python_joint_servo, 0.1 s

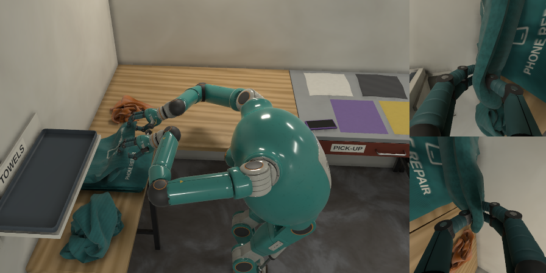R joints 73 61 -36 129 23 -87 66, 607 -184 972, 89 1 -45, 45 2 89, 3, tips 0 -10 147, 12 10 147, -12 10 147. L joints 106 40 -71 113 23 -96 90, 611 1 975, 90 0 -44, -44 0 -90, 2, tips 0 12 146, 12 -8 148, -12 -7 147. Torso joints 387. Base. Camera 213 1228 2074, 4 -77 -63, -100 -5 0
right.servo_j([1.279, 1.066, -0.632, 2.247, 0.394, -1.516, 1.157])
right.gripper.move(0.003)
right.move_thumb(0.000, -0.010, 0.147)
right.move_index(0.012, 0.010, 0.147)
right.move_middle(-0.012, 0.010, 0.147)
left.servo_j([1.855, 0.695, -1.232, 1.973, 0.399, -1.680, 1.578])
left.gripper.move(0.002)
left.move_thumb(0.000, 0.012, 0.146)
left.move_index(0.012, -0.008, 0.148)
left.move_middle(-0.012, -0.007, 0.147)
torso.move(0.387)
base.move(0.000, 0.000, 0.000)

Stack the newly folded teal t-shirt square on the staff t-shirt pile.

right.servo_j([1.243, 1.065, -0.642, 2.287, 0.367, -1.528, 1.184])
right.gripper.move(0.000)
right.move_thumb(0.000, 0.019, 0.130)
right.move_index(0.012, -0.010, 0.137)
right.move_middle(-0.012, -0.011, 0.137)
left.servo_j([1.828, 0.690, -1.244, 2.008, 0.381, -1.707, 1.599])
left.gripper.move(0.000)
left.move_thumb(0.000, -0.015, 0.130)
left.move_index(0.012, 0.015, 0.136)
left.move_middle(-0.012, 0.015, 0.136)
